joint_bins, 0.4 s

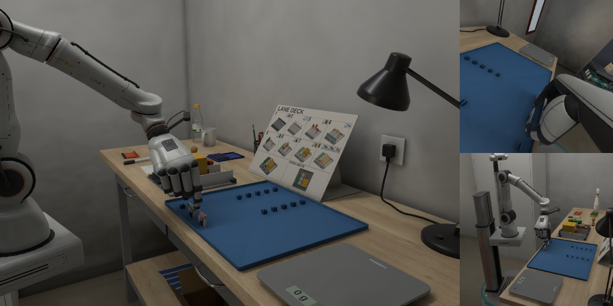R joints 16 -5 131 -64 62 104, 446 -243 60, 19 -4 -98, -25 -97 -1, 32, tips 21 30 176, 22 104 178, 9 62 105, -14 57 94, -30 55 85. Torso joints 475. Base. Camera -159 -1023 423, 68 70 -23, 71 -70 -2

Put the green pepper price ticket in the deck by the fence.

128 132 131 126 122 136 61 128 128 128 128 128 128 128 128 128 128 128 128 128 128 128 128 128 128 128
